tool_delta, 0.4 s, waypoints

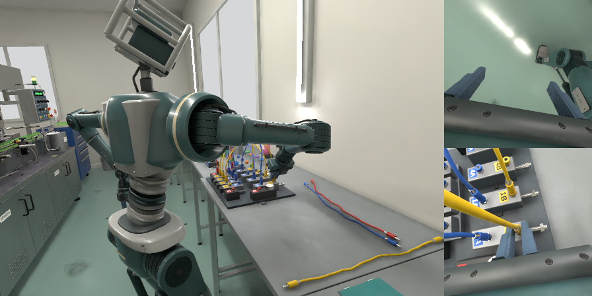R 224 399 1080, -17 79 59, 96 -1 29, 12. L -478 541 1069, 1 100 -1, 73 -2 -68, 110. Base. Camera 1332, -1 22 97, 100 6 0

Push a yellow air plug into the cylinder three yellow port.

R491499510501493500488 L501500500502500500500 B500500500
